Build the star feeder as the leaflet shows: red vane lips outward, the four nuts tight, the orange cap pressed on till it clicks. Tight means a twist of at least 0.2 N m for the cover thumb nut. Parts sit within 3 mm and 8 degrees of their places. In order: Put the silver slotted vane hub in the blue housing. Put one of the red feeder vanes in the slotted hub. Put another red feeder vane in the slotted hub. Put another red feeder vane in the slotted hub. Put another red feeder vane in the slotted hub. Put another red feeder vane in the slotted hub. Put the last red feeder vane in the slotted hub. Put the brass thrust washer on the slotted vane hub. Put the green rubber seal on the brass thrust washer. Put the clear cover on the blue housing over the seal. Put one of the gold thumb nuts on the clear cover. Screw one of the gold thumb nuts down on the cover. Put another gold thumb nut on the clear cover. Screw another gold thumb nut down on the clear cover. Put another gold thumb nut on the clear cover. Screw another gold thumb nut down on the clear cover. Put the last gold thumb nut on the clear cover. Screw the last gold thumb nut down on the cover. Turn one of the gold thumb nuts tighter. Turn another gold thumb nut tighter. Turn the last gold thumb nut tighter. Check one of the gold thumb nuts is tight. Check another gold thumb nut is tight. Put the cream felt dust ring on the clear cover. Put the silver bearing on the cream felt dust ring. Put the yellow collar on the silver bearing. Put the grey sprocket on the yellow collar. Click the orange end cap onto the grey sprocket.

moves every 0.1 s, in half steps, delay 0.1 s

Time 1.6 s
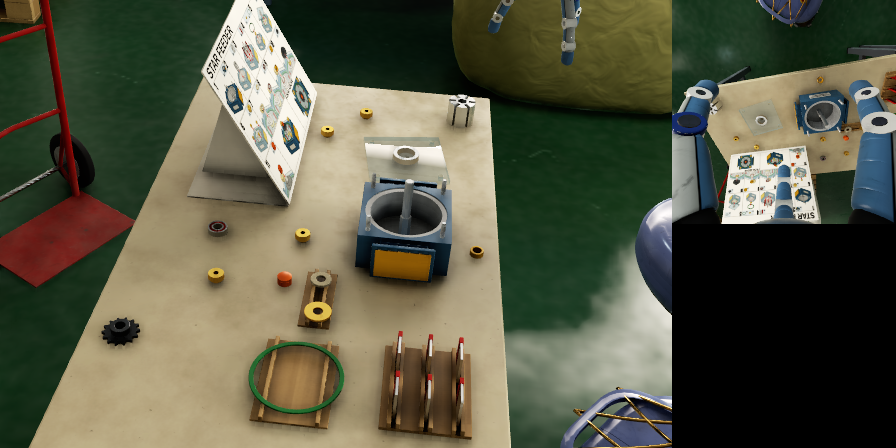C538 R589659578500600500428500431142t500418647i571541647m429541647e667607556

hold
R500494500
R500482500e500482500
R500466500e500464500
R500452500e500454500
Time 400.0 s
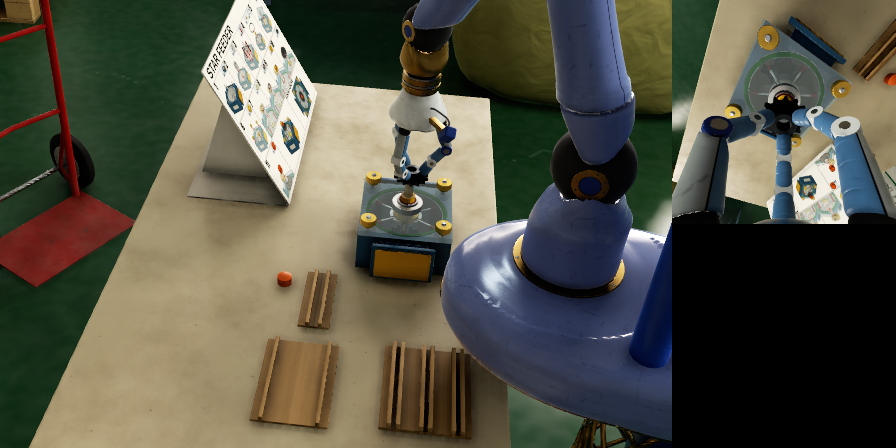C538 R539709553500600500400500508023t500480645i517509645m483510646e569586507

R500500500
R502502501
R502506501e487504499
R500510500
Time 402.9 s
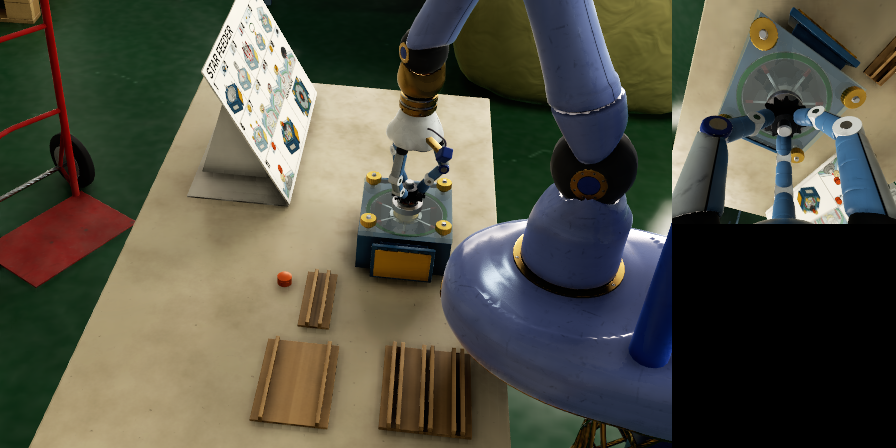C538 R539718553501600500400500508026t500479645i519511646m482510646e561589510

Rt500498500i501501499m498501500
R500500500t500497500i502501499m497502500
Rt500498500i502501500
Rt500499500i501500500m499501500
R500482500t500499500i502501500m498501500
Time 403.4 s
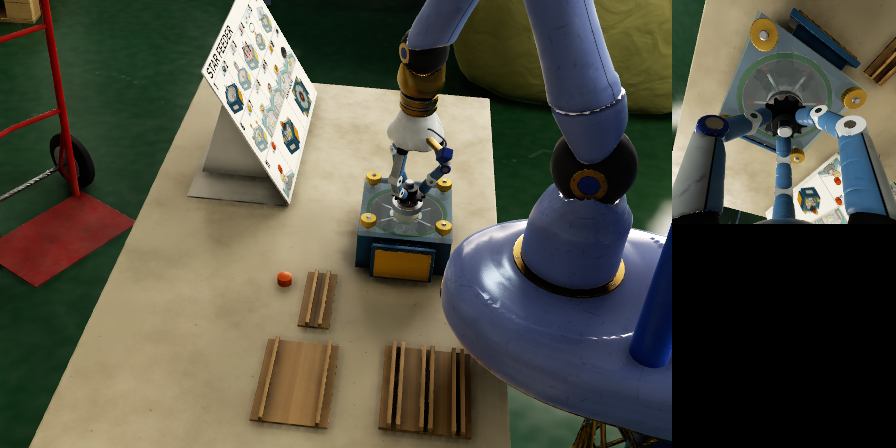C538 R539718553501600500400501508031t500476645i520512645m479512646e561589510

R500460500
R494446495500498500500t500498501i502501501m497502501
R484446488498492499500t500497501i502502501
R463468479498482499500t500497501i503502501
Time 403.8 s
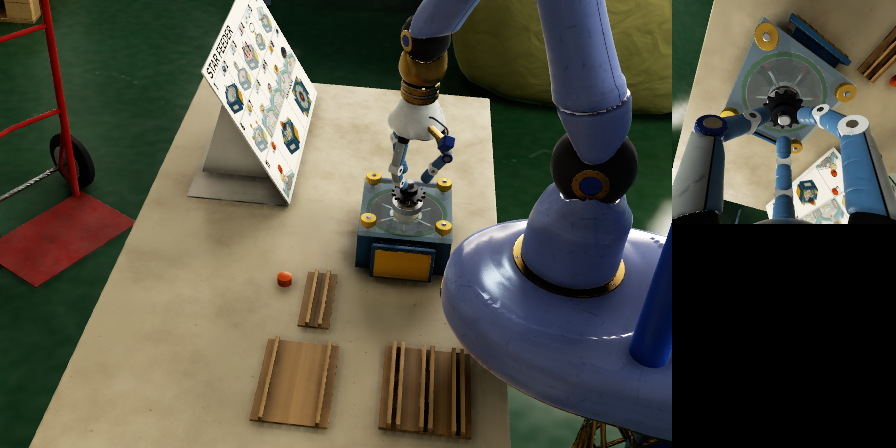C538 R539712553500600500400500507035t500475645i522513645m477513646e566587507

R441498467498474499500i502501501m499501500
R417522455500460500500t500498501m499501500
R403536447500448500500
R395542444499440502500t500499500
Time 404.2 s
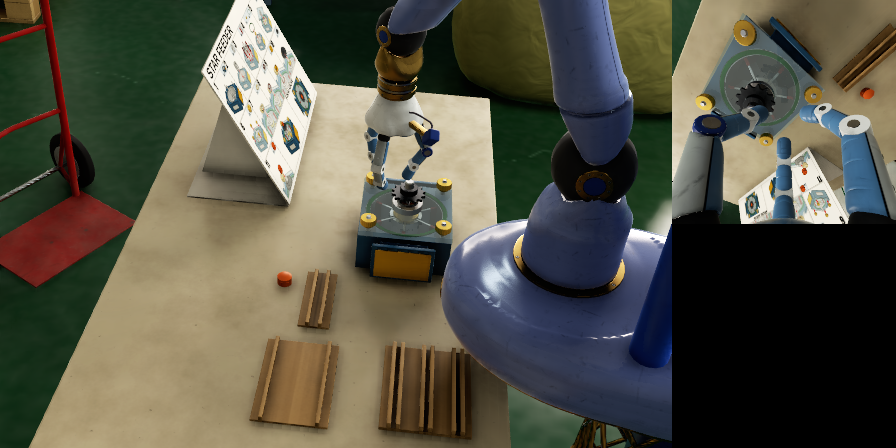C538 R524710545501600500401501483041t500471647i525514646m475514646e560589504

R395548444499436502500
R398554443499436502500
R404564443499438502500
R414570449497444503500
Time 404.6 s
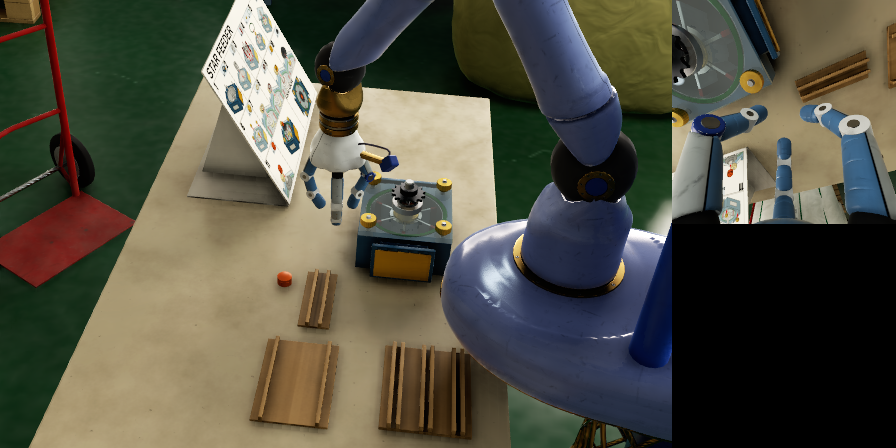C538 R506720535502600500416502446041t500471646i525514647m475515647e548595504

R427572456497452503500
R450564470499466504500
R469554481500478503500
R487532494500488503500
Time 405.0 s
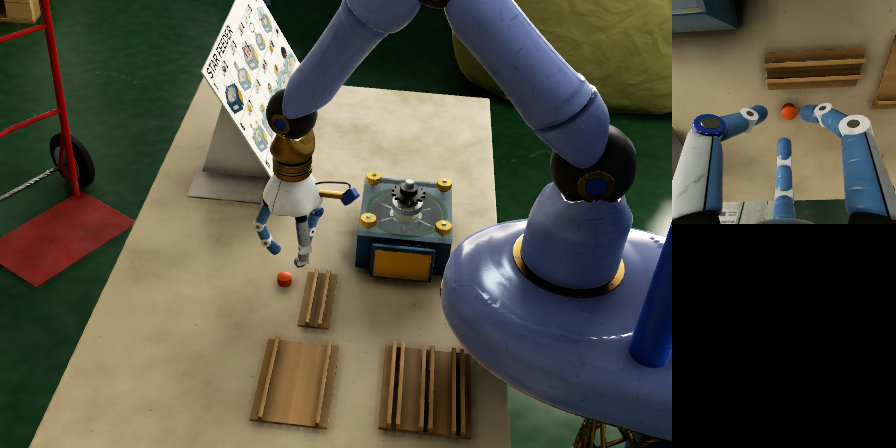C538 R490735525502600500440501420042t500471646i525514647m475515647e532608505

R496512499
hold
hold
R499516502
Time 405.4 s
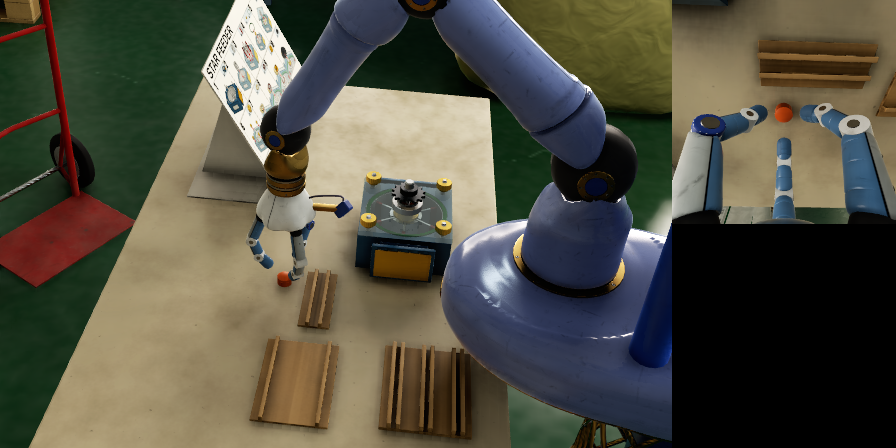C538 R489738524501600500443501418042t500471646i525514647m475515647e531609506

R499530502t500502500i498499500m502499500
R499536502t500503499i496498499m504498499
R500532500t500510497i488493495m512493495
R501520498t500501500i498499500m501499500e489512498
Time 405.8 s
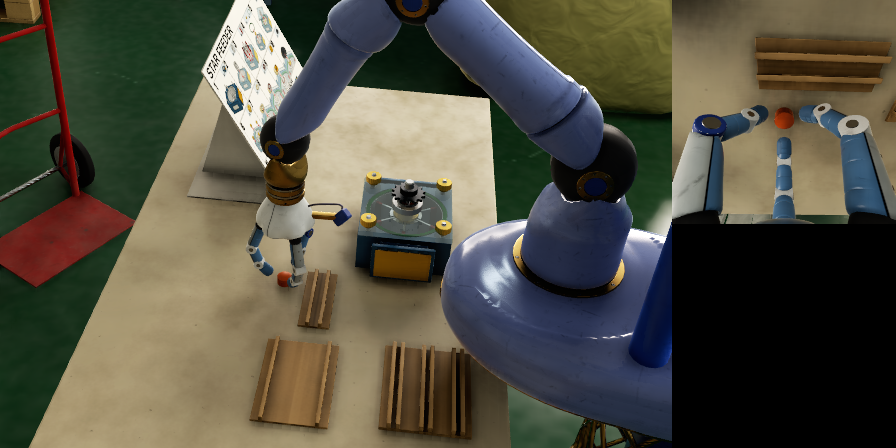C538 R488744525501600500443501418036t500473646i522513646m478513646e527613507

Rt500507498i491495497m509495497e495504496
Rt500497502i505503503m495502503
Rt500499502i502501502m498501502
Rt500503502i500500502m500500502
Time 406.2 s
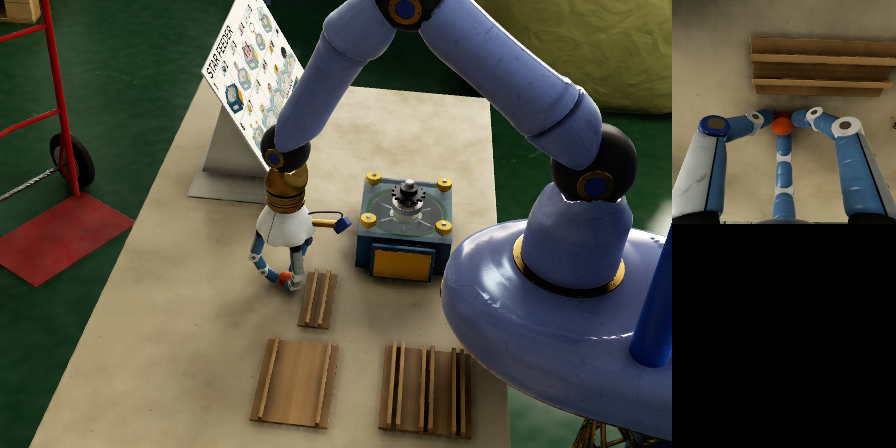C538 R489746524501600500443501418023t500478645i516509644m484510644e527613507

Rt500504501
Rt500506500i496498500m504498500
Rt500505500i496498500m504498500
Rt500506497i494497497m506497497
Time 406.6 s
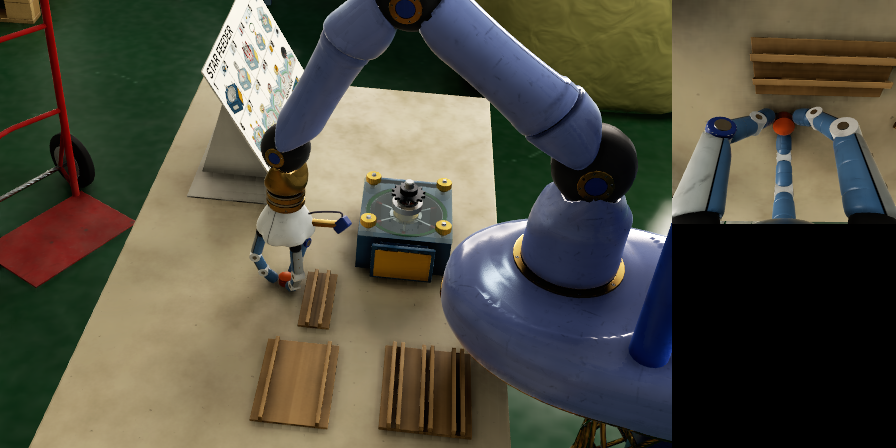C538 R489746524501600500443500418022t500481647i516510647m483510647e527613507

Rt500513493i485491491m515491491
Rt500519489i477486484m523486484
Rt500519490i476486484m524486484
Rt500519490m524486484
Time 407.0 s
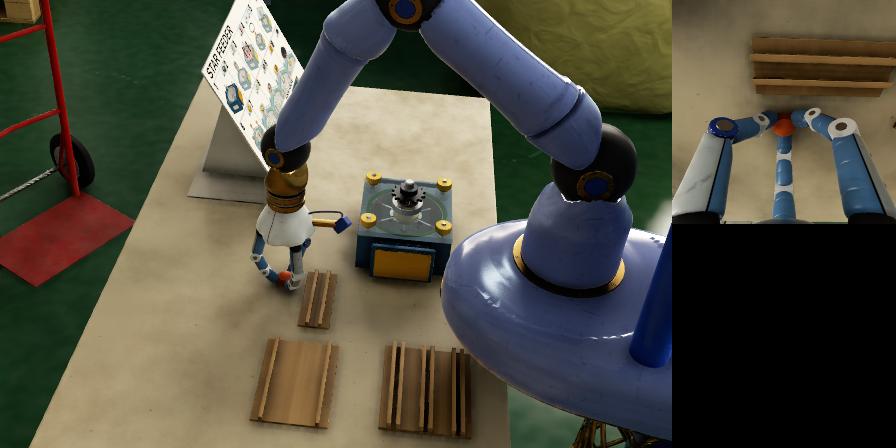C538 R489746524501600500443500418018t500484646i514509645m485509646e527613507

hold
hold
R503476503
R508448507
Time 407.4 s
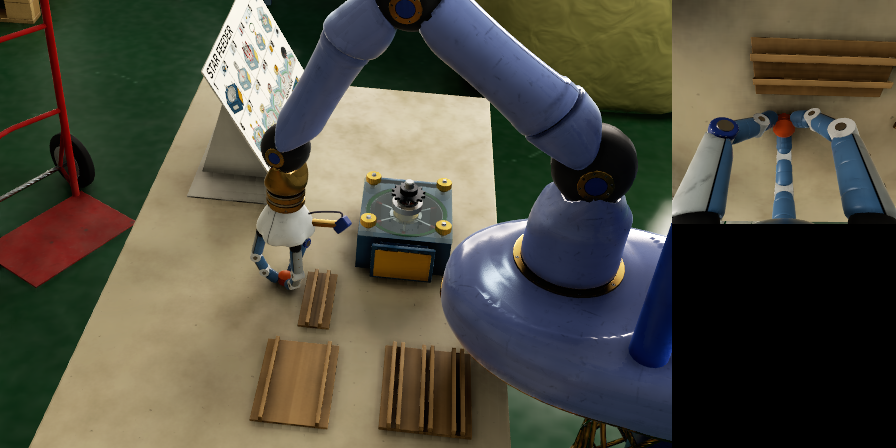C538 R489745525501600500443501418017t500484646i514508645m485509645e528612507

R525424514
R544412525
R567412539
R583420548
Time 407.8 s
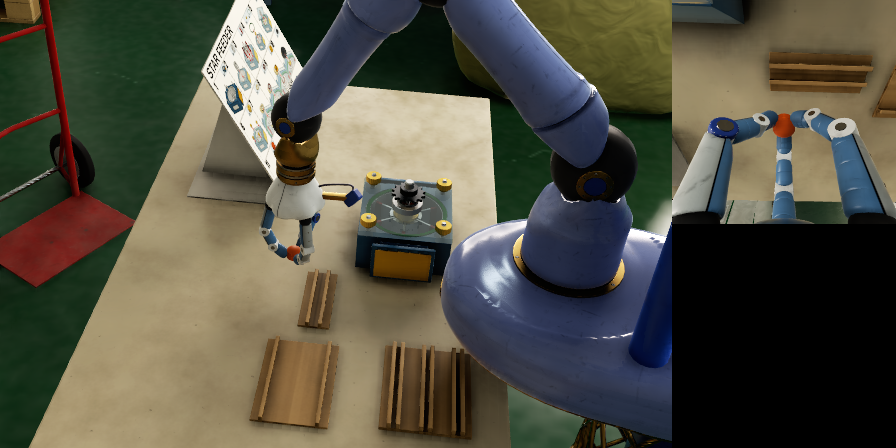C538 R493732527500600500443500418017t500484646i514508645m485509645e537603506

R594430553
R600438555
R603448558
R605458559
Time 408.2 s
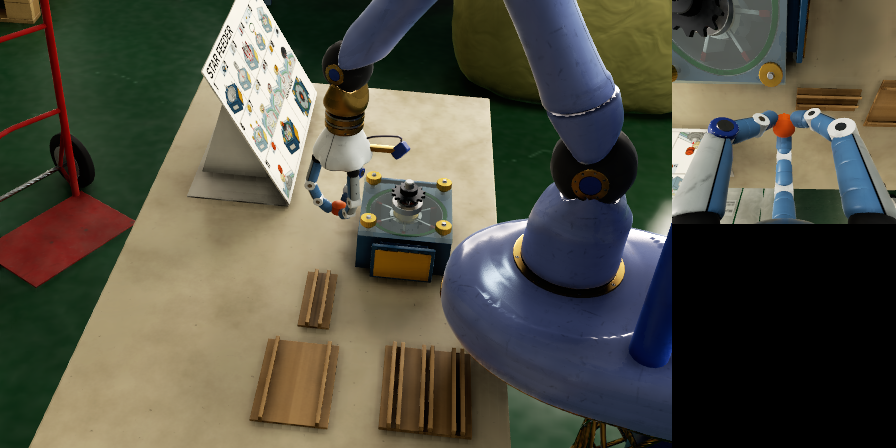C538 R512716538500600500443500418017t500484646i514508645m485509645e556591509

R603470558
R593480552
R571496540
R546510527
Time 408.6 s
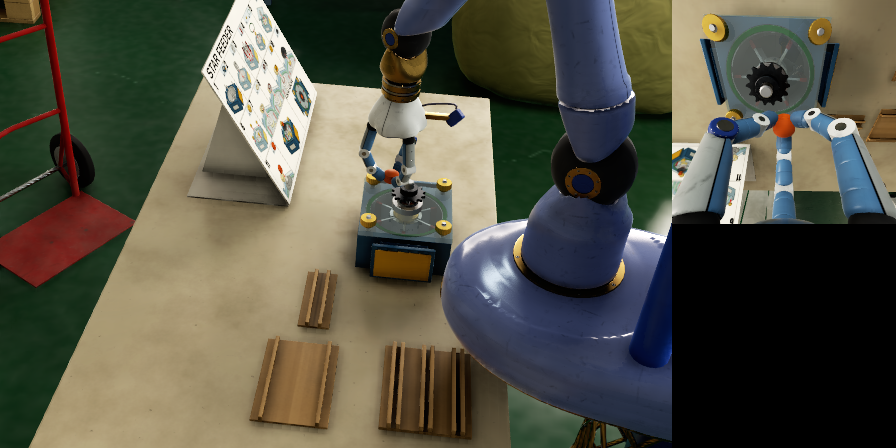C538 R533709549500600500443500418017t500484646i514508645m485509645e570586509

R522510514
hold
R502500501
hold
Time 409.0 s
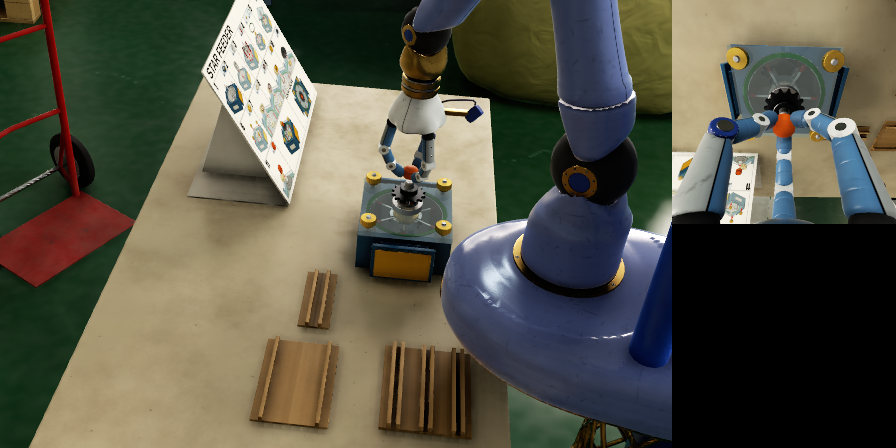C538 R539711553501600500443500418017t500484646i514508645m485509645e571586511

hold
R498502499
R500504497
R500508497
R500510500
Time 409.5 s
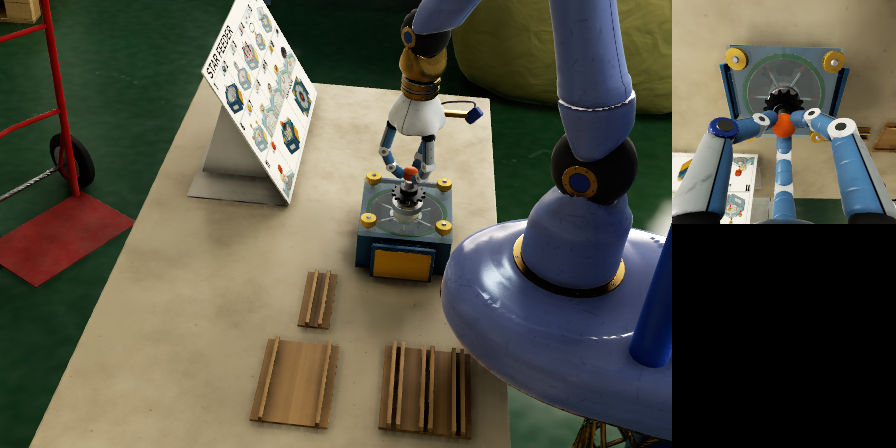C538 R539711553501600500443500418017t500484646i514508645m485509645e571586511

R500512500
R500512500
R500512500
R500510500
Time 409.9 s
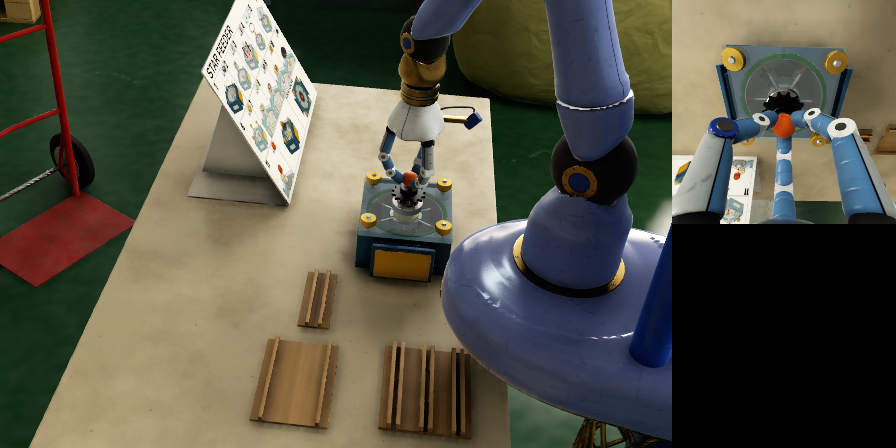C538 R539714552501600500443500418017t500484646i514508645m485509645e569587512

R500510500
R500512500e487504499
R500512500
R500514500
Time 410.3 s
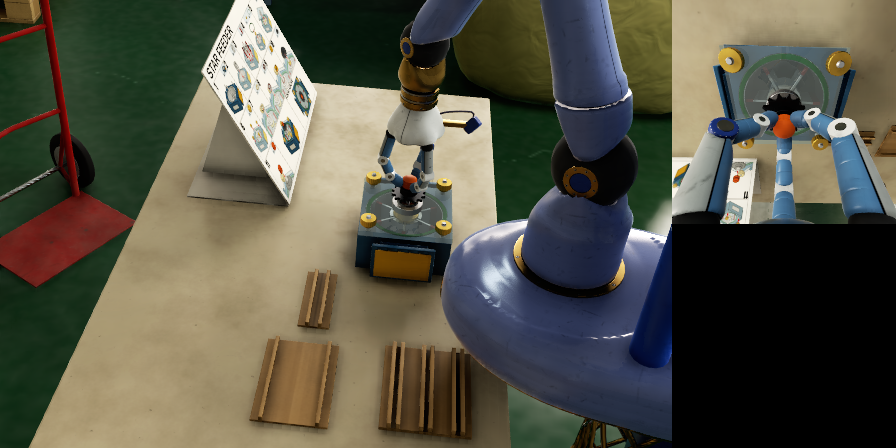C538 R539716553501600500443500418016t500484646i514508645m485509645e567588513

R500516500
R500500500
hold
hold
hold
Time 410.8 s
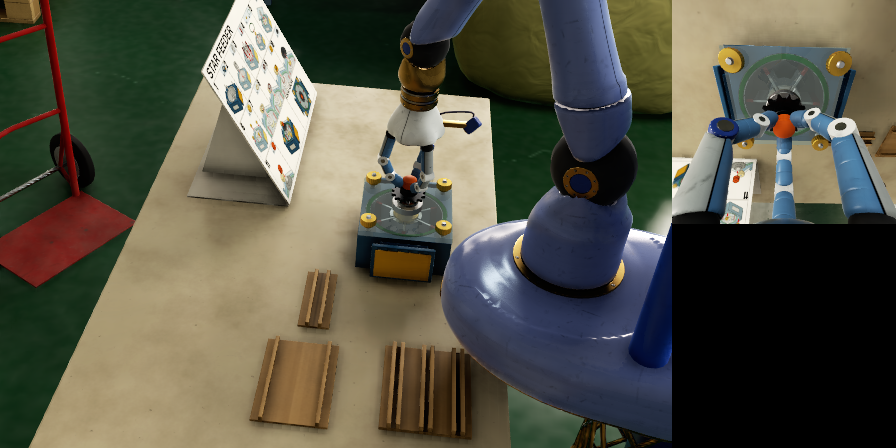C538 R539716553501600500443500418016t500484645i514508645m485509645e567588513

hold
hold
R500500500
R500496500
R500490500
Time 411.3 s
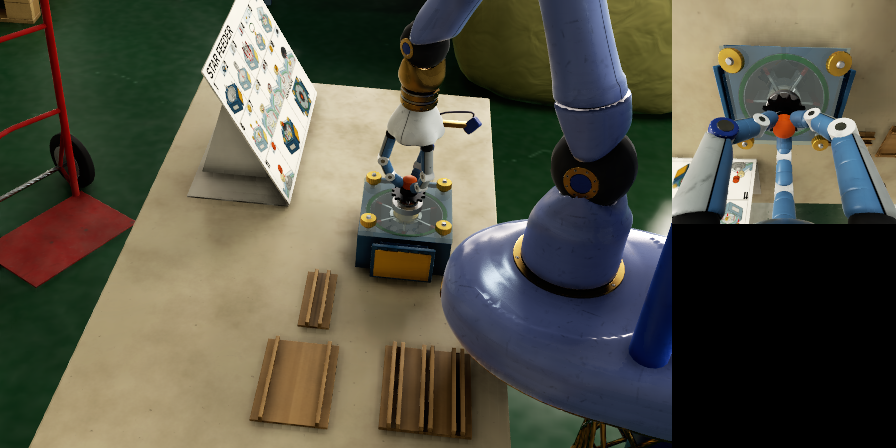C538 R539716553501600500443500418017t500484646i514508645m485509645e567588513

R500488500
R500500500
hold
hold
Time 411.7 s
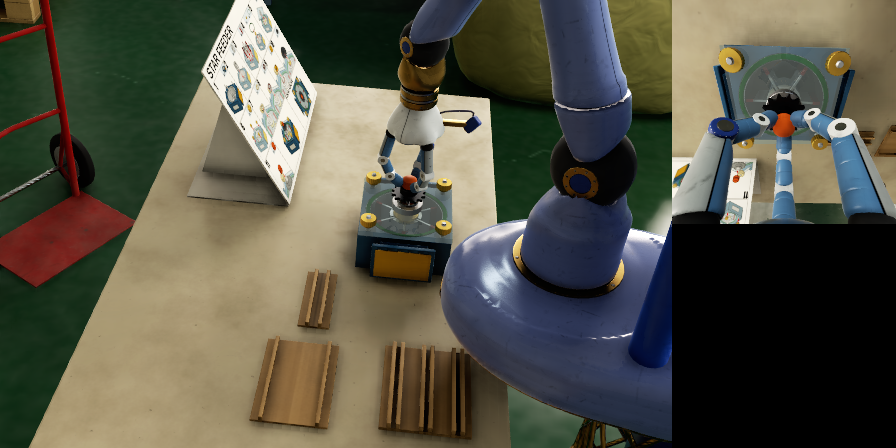C538 R539716553501600500443500418017t500484646i514508645m485509645e567588513

hold
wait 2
Rt500515493i482489489m519489489
Rt500505498i494496497m507496497
Rt500499500i501500500m499500500
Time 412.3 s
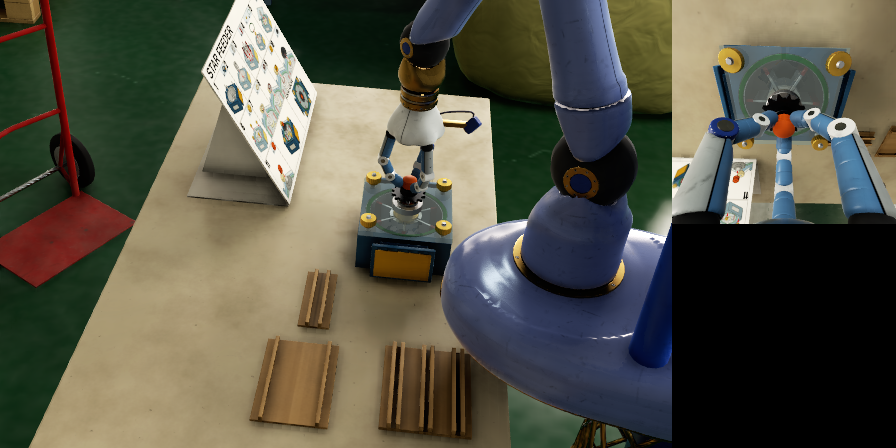C538 R539716553501600500443500418018t500484646i514508645m485509646e567588513

Rt500499500i501501500m499501500
Rt500499500i501501500m499501500
Rt500498500i501501500m499501500
Rt500494500i505503500m495503500
Rt500493500i506503500m495503500
Rm496502500
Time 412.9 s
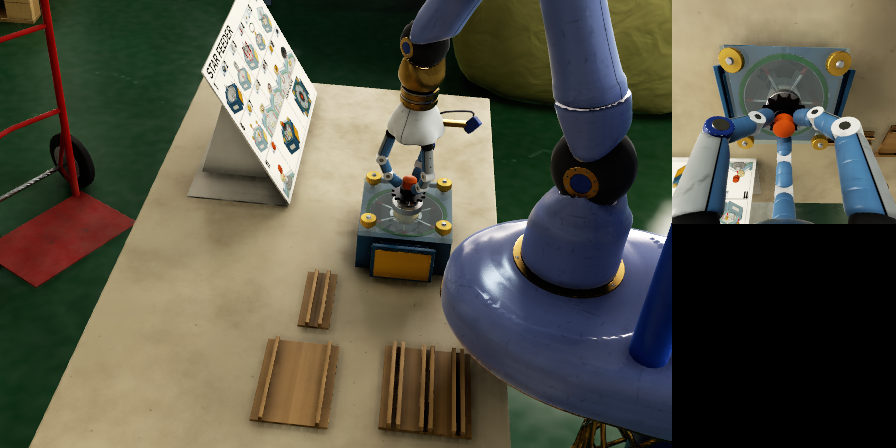C538 R539716553501600500443500418030t500477647i520511646m480512646e567588513

Ri503501501
R500496500
R500476500
R501450498t500497500i502502500m497501500
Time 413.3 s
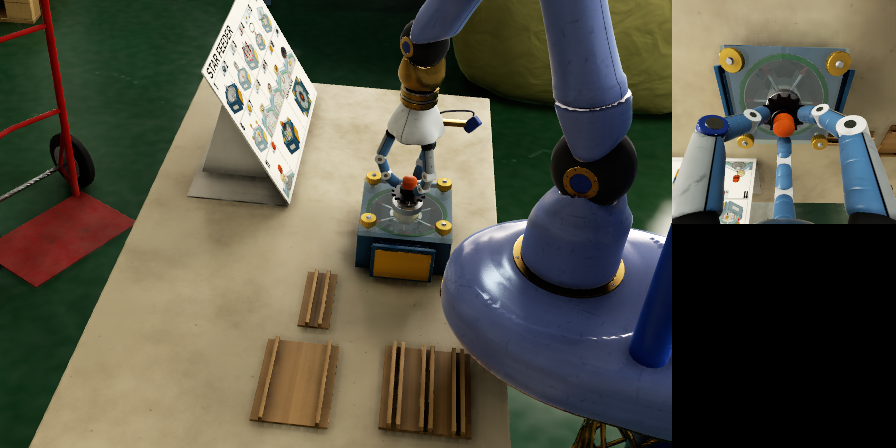C538 R539715553501600500443500418035t500474647i523513647m478513646e567587512

R507420492t500495500i504503500m496502500
R515402486501500498500
R519394482
R520400480
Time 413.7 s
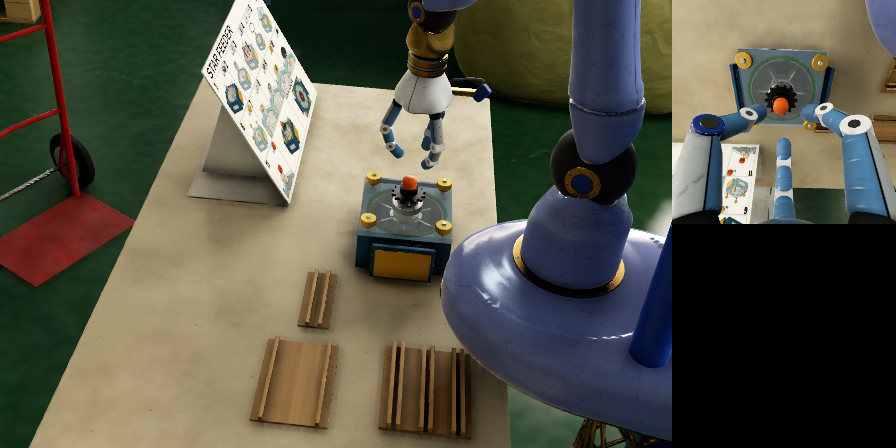C538 R541697551501600501443501418044t500470647i526515647m474515646e580583504

R516422485500500500500
R510446488
R507472492
hold
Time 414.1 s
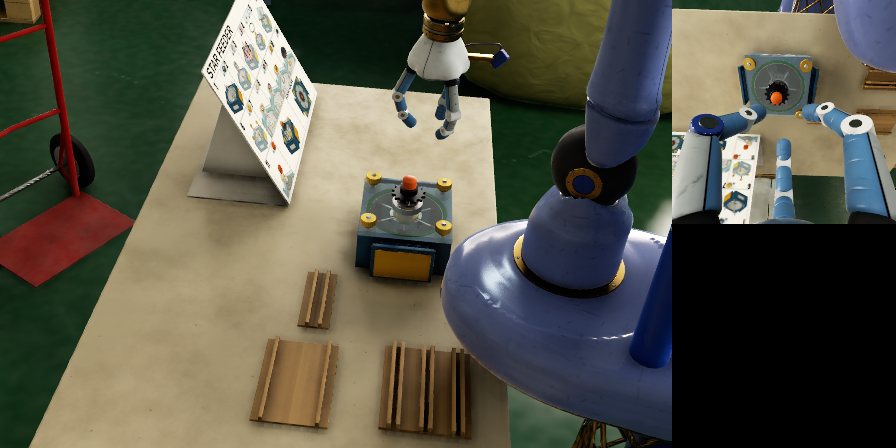C538 R544682547500600501443501418045t500469647i527516647m474515646e596582496

hold
hold
hold
hold
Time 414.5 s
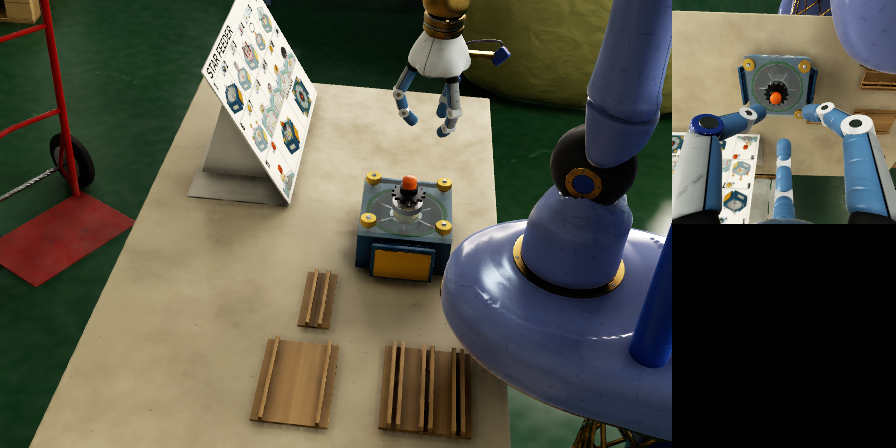C538 R544682547501600501443501418045t500469647i527516647m474515646e595582496

hold
hold
hold
hold
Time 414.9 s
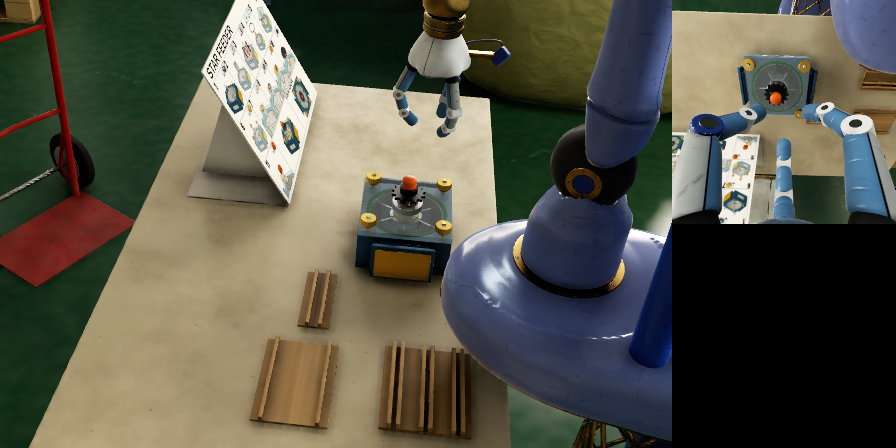C538 R544682547501600501443501418045t500469647i527516647m474515646e595582496

hold
hold
hold
hold
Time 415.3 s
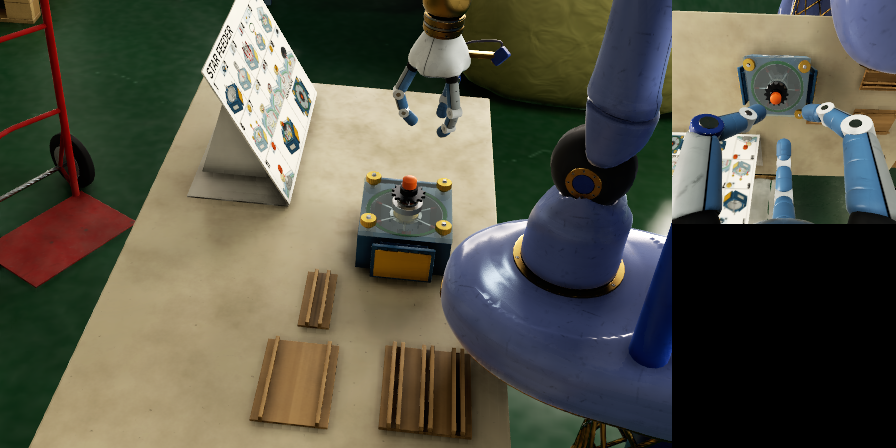C538 R544682547501600501443501418045t500469647i527516647m474515646e595582496

done
